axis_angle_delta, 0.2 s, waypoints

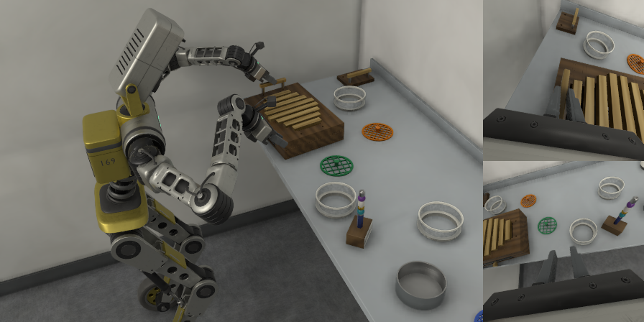R 441 -239 249, 66 6 -75, 9 -100 0, 26. L 586 311 133, 69 11 -72, 16 -99 0, 12. Base. Camera 67 -1477 1174, 16 78 -61, 96 -26 -8

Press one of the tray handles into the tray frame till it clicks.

right position: 0.0 0.0 0.0
left position: 0.0 0.0 -0.8; rotation: -0.02 0.99 0.15 0.2; gripper: 0.0
base: 0.0 0.0 0.0
